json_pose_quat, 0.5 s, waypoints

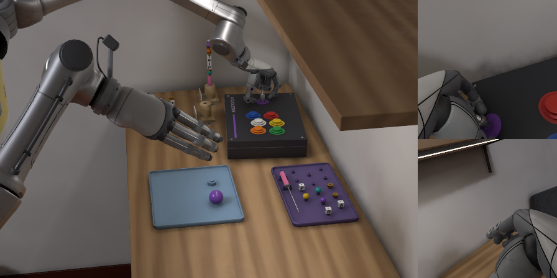R 534 -350 1123, 60 45 -66, 61 -79 2, 104, tips 9 -10 133, 25 112 135, 7 113 135, -11 113 131. L 781 396 822, 0 -1 -100, -92 -39 0, 23, tips 15 -25 122, 17 -78 123, 7 -49 68, -11 -46 60. Base. Camera 488 -1433 1680, 6 88 -47, 100 -9 -2
{"right": {"position": [0.534, -0.350, 1.123], "rotation": [0.126, -0.861, -0.298, -0.393], "gripper": 0.104, "thumb": [0.009, -0.010, 0.133], "index": [0.025, 0.112, 0.135], "middle": [0.007, 0.113, 0.135], "ring": [-0.011, 0.113, 0.131]}, "left": {"position": [0.781, 0.396, 0.822], "rotation": [0.003, 0.833, -0.554, 0.003], "gripper": 0.023, "thumb": [0.015, -0.025, 0.122], "index": [0.017, -0.078, 0.123], "middle": [0.007, -0.049, 0.068], "ring": [-0.011, -0.046, 0.060]}, "base": [0.000, 0.000, 0.000]}

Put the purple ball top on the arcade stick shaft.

{"right": {"rotation": [0.126, -0.861, -0.298, -0.394]}, "left": {"position": [0.780, 0.396, 0.848], "thumb": [0.015, -0.024, 0.122], "index": [0.017, -0.080, 0.123], "middle": [0.007, -0.047, 0.075], "ring": [-0.011, -0.045, 0.065]}}
